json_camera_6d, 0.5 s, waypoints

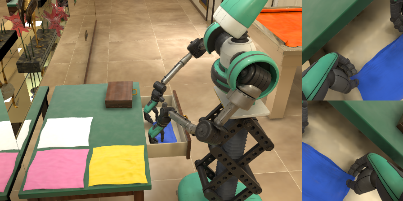R 18 123 1899, 31 81 49, -93 36 -1, 14, tips 15 32 124, 21 61 125, 4 61 125, -13 62 122, -28 64 109. L 46 225 1736, 31 77 56, 95 -25 -19, 13, tips 15 -32 125, 21 -61 125, 4 -61 125, -12 -62 122, -27 -63 109. Base. Camera 1806, 0 -85 -53
{"right": {"position": [0.018, 0.123, 1.899], "rotation": [0.184, 0.458, -0.869, -0.932, 0.364, -0.005], "gripper": 0.014, "thumb": [0.015, 0.032, 0.124], "index": [0.021, 0.061, 0.125], "middle": [0.004, 0.061, 0.125], "ring": [-0.013, 0.062, 0.122], "little": [-0.028, 0.064, 0.109]}, "left": {"position": [0.046, 0.225, 1.736], "rotation": [0.002, -0.593, 0.805, 0.950, -0.250, -0.186], "gripper": 0.013, "thumb": [0.015, -0.032, 0.125], "index": [0.021, -0.061, 0.125], "middle": [0.004, -0.061, 0.125], "ring": [-0.012, -0.062, 0.122], "little": [-0.027, -0.063, 0.109]}, "base": [0.000, 0.000, 0.000]}

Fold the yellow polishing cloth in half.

{"right": {"position": [0.025, 0.077, 1.871], "rotation": [0.184, 0.459, -0.869, -0.931, 0.364, -0.005], "gripper": 0.034, "thumb": [0.015, 0.022, 0.124], "index": [0.021, 0.071, 0.125], "middle": [0.004, 0.072, 0.125], "ring": [-0.013, 0.073, 0.122], "little": [-0.028, 0.075, 0.109]}, "left": {"position": [0.054, 0.179, 1.707], "rotation": [0.000, -0.593, 0.805, 0.951, -0.249, -0.184], "gripper": 0.034, "thumb": [0.015, -0.022, 0.125], "index": [0.021, -0.072, 0.125], "middle": [0.004, -0.072, 0.125], "ring": [-0.012, -0.072, 0.122], "little": [-0.028, -0.075, 0.109]}, "base": [0.000, 0.000, 0.000]}
